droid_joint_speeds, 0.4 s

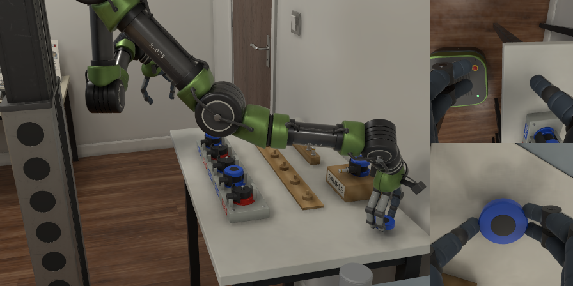R joints 19 35 50 35 -62 118, 694 -376 876, 0 0 -100, -85 -53 -1, 45, tips 0 -31 145, 12 30 146, -12 32 146. L joints 75 -19 132 48 -98 114, 247 447 973, 14 -1 -99, 99 -8 14, 61, tips 0 40 145, 12 -39 147, -12 -39 146. Torso joints 712. Base. Camera 107 -1292 1510, 18 91 -39, 98 -20 -3

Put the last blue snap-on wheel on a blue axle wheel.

[-0.24, -0.58, 1.09, 0.02, -0.62, -0.03, 0.76, 0.000, -0.006, 0.003, 0.000, 0.003, 0.003, 0.000, 0.008, 0.001, -0.01, 0.00, 0.00, -0.01, 0.01, 0.01, 0.51, 0.000, 0.000, 0.000, 0.000, 0.000, 0.000, 0.000, 0.000, 0.000, 0.000, 0.000, 0.000, 0.000]
